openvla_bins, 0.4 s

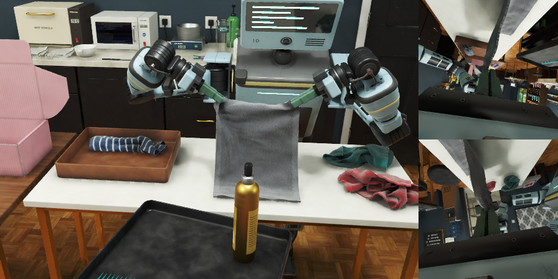R 28 -122 1208, 82 56 15, 11 -41 90, 4. L 250 -107 1184, -82 48 31, -9 43 -90, 3. Base. Camera 1477, 1 -90 -43

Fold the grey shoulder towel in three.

131 136 167 129 126 134 9 131 136 168 127 131 123 7 128 128 128
